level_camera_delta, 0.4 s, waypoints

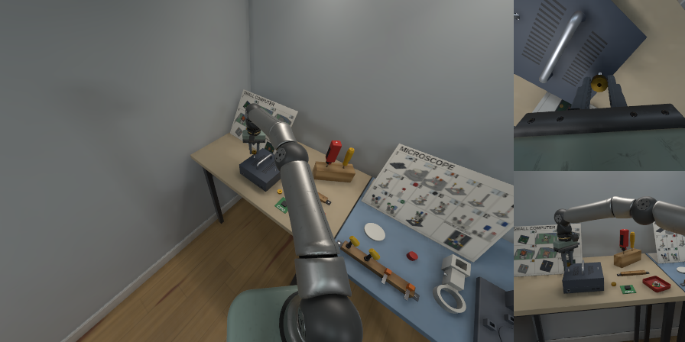R -14 623 747, 0 100 0, -100 0 1, 25. Head -5 46. Camera 740, 0 72 70, 100 0 0

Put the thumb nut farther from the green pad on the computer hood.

R500520502500500500476
